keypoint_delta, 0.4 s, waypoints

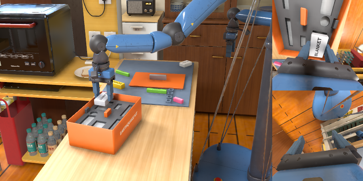R 534 626 1865, 0 100 0, -44 0 -90, 94. L -151 590 1233, 1 100 0, -93 1 37, 49. Base. Camera 707, -1 42 91, 100 3 0

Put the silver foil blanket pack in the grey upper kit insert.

R500500501 L502513501505500495487501502 B500500500
